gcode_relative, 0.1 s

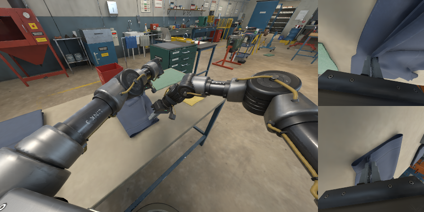R 537 145 851, -14 60 -79, -66 53 52, 6. L 756 285 853, 23 37 -90, -78 62 5, 5. Base. Head 12 40. Camera 134 17 1293, 75 16 -64, 21 -98 0

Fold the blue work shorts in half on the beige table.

T2 G91 G1 X0.1 Y0.3 Z-0.3 A0.0 B-0.2 C0.0 S0.0
